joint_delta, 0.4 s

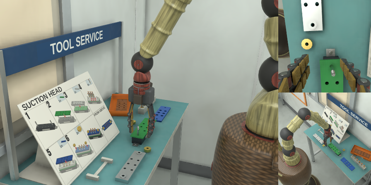R joints -4 8 42 102 -1 28 -91, 495 33 71, 0 -1 -100, 99 11 0, 66. Torso joints 251. Base. Camera 45 985 605, 41 -85 -34, -90 -44 3

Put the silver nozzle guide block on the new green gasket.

R358506512506512478630500 B500500500
